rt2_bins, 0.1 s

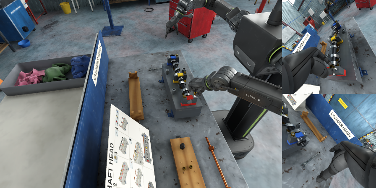R 453 -329 252, 0 0 -100, 96 27 0, 57, tips 13 -9 104, 13 85 105, 5 36 62, -8 34 55, -18 33 50. L 447 179 206, 3 -5 -100, -50 87 -6, 3, tips 13 -28 104, 13 -48 105, 6 -38 53, -9 -35 47, -18 -35 43. Base. Camera 710 674 773, 0 -68 -73, -99 9 -9

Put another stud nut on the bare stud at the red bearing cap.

0 128 128 128 128 128 128 75 128 128 128 128 128 128 128 128 128 128 128 128 128 128 128 128 128 125 128 128 128 255 128 128 128 128 128 128 128 128 128 128 128 128 128 128 128 128 128 128
